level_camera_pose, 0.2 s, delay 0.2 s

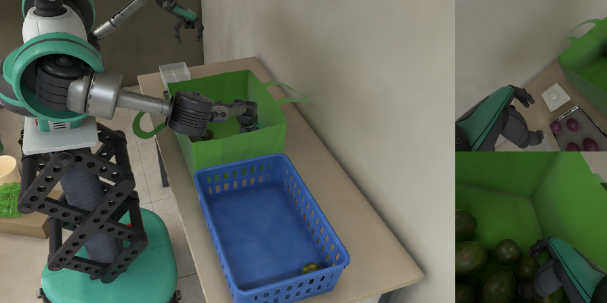R 66 963 1116, -9 98 -19, 46 21 86, 61, tips 15 8 125, 24 83 126, 7 84 126, -10 42 57, -22 41 51. L -153 722 1476, -1 100 -1, -96 -1 -29, 57, tips 15 -11 124, 24 -82 126, 6 -83 125, -10 -41 66, -21 -40 59. Base. Camera 990, 0 66 75, 100 0 0
R517741529491598481546521586061t500500500i500500500m500500500r500500500l500500500 L462681619499600499404499471057t500500500i500500500m500500500r500500500l500500500 B500500500

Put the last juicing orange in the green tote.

R517732529491598481546521586066t500498500i499503500m500503500r500498507l501498507 L462680619499600499404499471057
